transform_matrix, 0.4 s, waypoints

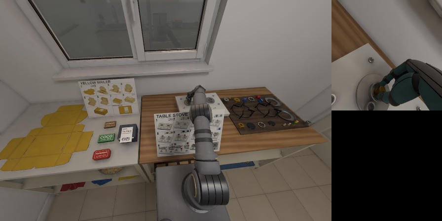R 694 -119 89, 0 0 -100, 100 5 0, 3, tips 9 27 105, 17 48 105, 5 38 58. Base. Head -6 49. Camera 18 151 753, 66 -7 -75, -10 -100 0
matrix: -0.046 0.999 0.004 0.694 0.999 0.046 0.002 -0.119 0.001 0.004 -1.000 0.089; gripper: 0.003; thumb: 0.009 0.027 0.105; index: 0.017 0.048 0.105; middle: 0.005 0.038 0.058
base: 0.000 0.000 0.000
head: -0.099 0.851

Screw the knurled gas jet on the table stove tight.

matrix: -0.046 0.999 0.003 0.693 0.999 0.046 0.002 -0.119 0.001 0.003 -1.000 0.089; gripper: 0.004; thumb: 0.015 0.024 0.104; index: 0.013 0.052 0.105; middle: 0.005 0.038 0.057
